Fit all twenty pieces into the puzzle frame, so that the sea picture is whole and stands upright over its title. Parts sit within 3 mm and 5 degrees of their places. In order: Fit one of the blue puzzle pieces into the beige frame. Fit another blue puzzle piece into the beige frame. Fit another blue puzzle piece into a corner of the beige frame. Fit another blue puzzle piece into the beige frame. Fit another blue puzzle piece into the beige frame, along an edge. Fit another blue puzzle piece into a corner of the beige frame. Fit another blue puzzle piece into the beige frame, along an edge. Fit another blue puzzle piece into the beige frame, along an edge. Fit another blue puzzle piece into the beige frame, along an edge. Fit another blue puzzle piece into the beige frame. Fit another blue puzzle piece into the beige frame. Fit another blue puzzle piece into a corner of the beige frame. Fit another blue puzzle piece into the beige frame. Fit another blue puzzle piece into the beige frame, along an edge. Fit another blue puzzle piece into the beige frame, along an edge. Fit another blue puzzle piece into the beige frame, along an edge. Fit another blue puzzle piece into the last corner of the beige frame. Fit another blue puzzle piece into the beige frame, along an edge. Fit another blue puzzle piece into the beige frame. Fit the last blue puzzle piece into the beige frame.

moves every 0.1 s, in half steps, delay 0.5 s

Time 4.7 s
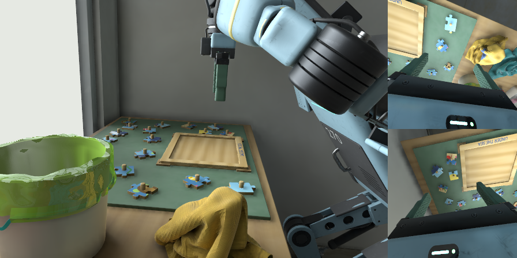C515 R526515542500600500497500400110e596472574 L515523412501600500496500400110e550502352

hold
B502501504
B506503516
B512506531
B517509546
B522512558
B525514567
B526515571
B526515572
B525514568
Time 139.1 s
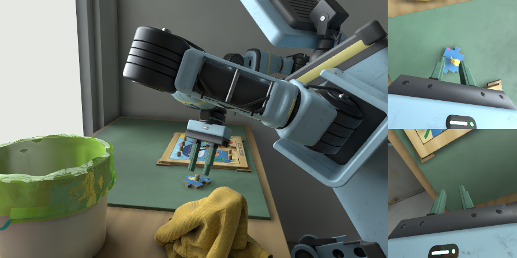C515 R542564552500600500404500529032e617511565 L507577425479591465415500553033e485504378

L500474500
L501452502500498500500e509472490
L503450509500490500500e511466500
L506462521500478500500
L512480545500454500500
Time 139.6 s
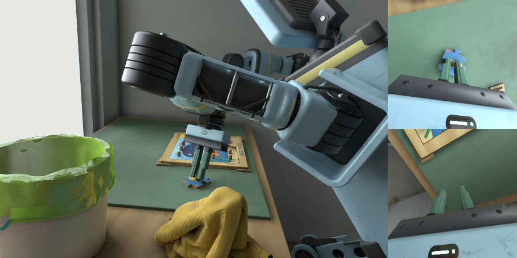C515 R542564552500600500404500529032e617511565 L506579424479591465415500553010e484505378

L519494568500432500500
L524500587500414500500e505496583
L527500597502404499500e509496578
L530500600502398499500e508506567
L529500602502398499500e508508557
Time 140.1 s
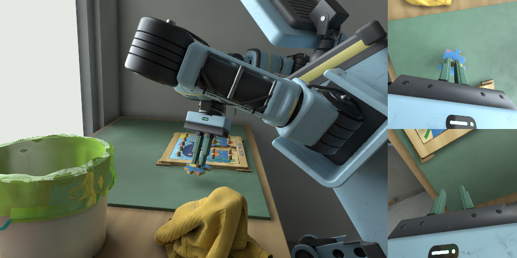C515 R542564552500600500404500529032e617511565 L507570426481591464411500546010e486499378

L527502603502398499500e508506546
L527502603502398499500e509502537
L527500603502398499500e505512530
L527500601502400499500e501520525
L524500594502408499500e503510520
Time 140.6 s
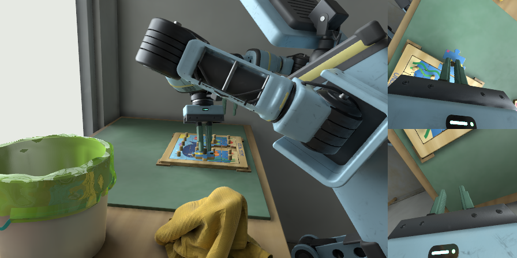C515 R542564552500600500404500529032e617511565 L513569449512591461405499469010e487499398

L519502580503420501500e509494518
L512508555503446501500e507494514
L507514530502470499500e503500508
L502520512e500506504
L501520502
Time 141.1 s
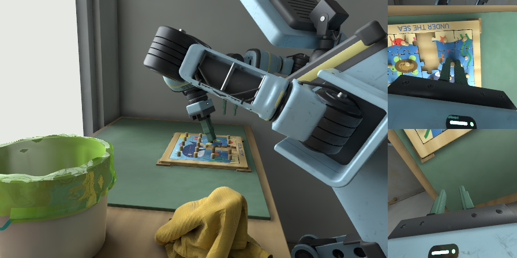C515 R542564552500600500404500529032e617511565 L520569477539591487469499405010e489502409

L499512498501500502500
hold
L500500500
hold
L500502500
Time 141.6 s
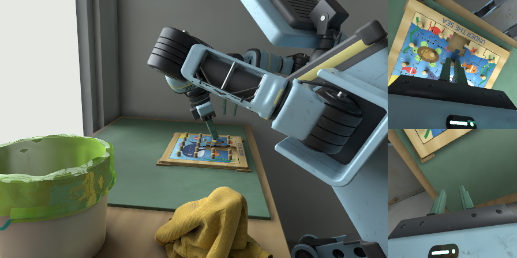C515 R542564552500600500404500529032e617511565 L523571490541591505513499401010e491502413

L500506500499498498500
L498512501
L498516501
L501520502
L501518502
L500512500500498500500
